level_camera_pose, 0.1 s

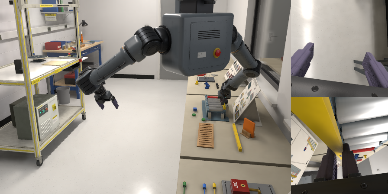R 609 719 2112, 13 68 72, -99 1 17, 15. L -231 615 1688, 31 85 43, 92 -16 -35, 94. Base. Camera 1657, 0 31 95, 100 0 0
R652680778513568572401501517015 L442654672531585543592484465094 B500500500

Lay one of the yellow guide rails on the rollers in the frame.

R652681778514568572402501518000
